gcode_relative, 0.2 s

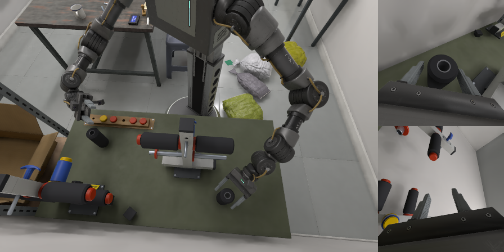R 622 -9 293, 4 92 39, -73 -24 64, 52. L 498 573 97, 81 -14 -57, -17 -99 0, 81. Base. Camera 651 505 884, -35 -29 -89, -64 77 0

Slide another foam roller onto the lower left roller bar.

T2 G91 G1 X-0.4 Y0.7 Z-0.9
